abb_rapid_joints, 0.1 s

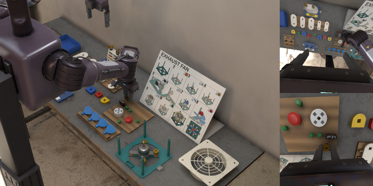R joints 66 3 -97 43 -67 -11 130, 540 -35 49, 0 0 -100, 0 100 0, 22. L joints 136 20 -124 91 -75 42 154, 511 118 466, 0 0 -100, 0 -100 0, 110. Torso joints 924. Base. Camera -576 -1173 1452, 55 52 -65, 68 -73 -1
T_ROB_R: MoveAbsJ [65.6,2.5,-96.6,43.3,-66.5,-11.3,129.8], vmax, fine, tool0;
T_ROB_R: g_MoveTo 22.3;
T_ROB_L: MoveAbsJ [136.0,19.9,-123.5,90.7,-75.1,42.2,153.5], vmax, fine, tool0;
T_ROB_L: g_MoveTo 110.0;
Set_torso [923.5];
Set_base [0.0,0.0,0.0];

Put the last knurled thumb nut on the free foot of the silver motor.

T_ROB_R: MoveAbsJ [68.1,12.7,-98.0,60.9,-68.0,-12.6,121.3], vmax, fine, tool0;
T_ROB_R: g_MoveTo 10.5;
T_ROB_L: MoveAbsJ [136.1,19.9,-123.5,90.9,-75.1,42.1,153.6], vmax, fine, tool0;
Set_base [-0.1,-0.1,0.0];
